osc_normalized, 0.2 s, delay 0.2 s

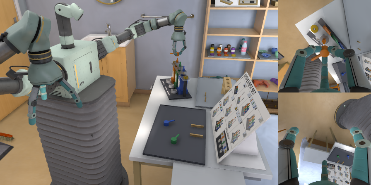R 278 -417 1176, 0 0 -100, 0 100 0, 142, tips 0 -82 147, 71 41 147, -71 41 147. L 426 618 1040, 0 0 -100, 97 26 0, 21, tips 0 18 146, 16 -9 146, -17 -10 146. Base. Camera 764 -868 1537, -35 81 -47, 93 38 -2

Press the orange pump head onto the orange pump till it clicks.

[0.000, 0.000, 0.000, 0.000, 0.000, 0.000, -1.00, 0.000, 0.000, 0.000, 0.000, 0.000, 0.000, 0.000, 0.000, 0.000, 0.000, -0.004, 0.000, -0.001, -0.003, 0.006, 0.91, 0.000, 0.033, 0.018, 0.028, -0.019, 0.031, -0.034, -0.015, 0.025, 0.000, 0.000, 0.000]
